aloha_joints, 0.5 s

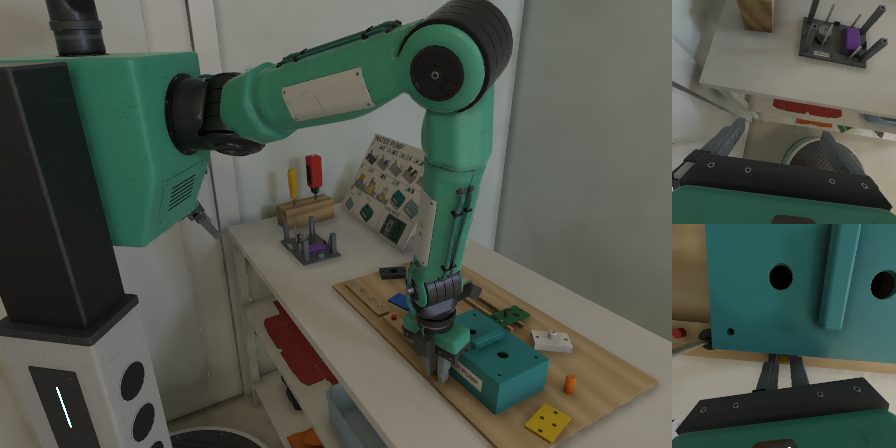R joints 58 123 -135 118 -144 15 -113, 30 -609 23, 11 -8 -99, -59 -81 0, 16. L joints 14 23 -43 124 28 -85 3, 450 35 96, 33 -41 -85, -78 -62 0, 110. Torso joints 704. Base. Camera -644 -571 610, 90 19 -40, 20 -98 -3
[0.249, 0.400, -0.742, 2.168, 0.482, -1.475, 0.054, 1.00, 1.016, 2.148, -2.353, 2.064, -2.513, 0.269, -1.976, 0.14, 0.704, 0.000, 0.000, 0.000]

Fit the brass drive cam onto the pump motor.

[0.248, 0.401, -0.741, 2.168, 0.483, -1.473, 0.053, 1.00, 0.861, 2.194, -2.220, 2.128, -2.458, 0.239, -1.998, 0.00, 0.705, 0.000, 0.000, 0.000]
